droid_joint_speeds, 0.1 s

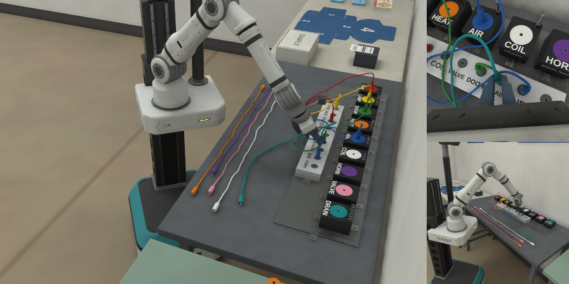R joints -35 35 101 57 30 -93, 527 438 82, 9 57 -81, 99 -16 0, 11. Torso joints 479. Base. Camera 1651 -252 994, -78 21 -59, 26 96 0

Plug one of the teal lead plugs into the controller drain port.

[0.01, 0.04, -0.02, 0.02, 0.00, -0.02, 1.00, 0.000, 0.000, 0.000, 0.00]
